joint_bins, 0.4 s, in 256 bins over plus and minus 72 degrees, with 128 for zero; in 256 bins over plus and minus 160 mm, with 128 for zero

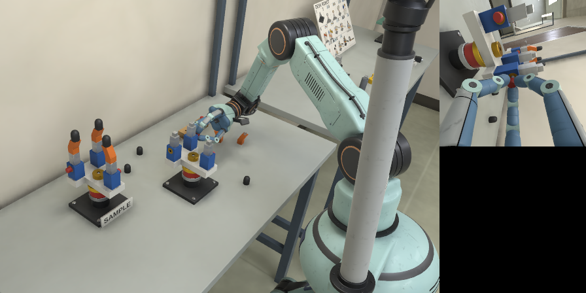R joints 27 53 92 68 101 -112, 453 1 935, 3 100 -7, 71 2 71, 8, tips 0 -13 145, 9 6 144, -10 6 145. Torso joints 253. Base. Camera -138 848 1609, 43 -70 -57, -81 -58 11

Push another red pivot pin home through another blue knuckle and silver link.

127 127 130 129 127 127 0 128 128 128 128 128 128 128 128 128 128 128 128 128
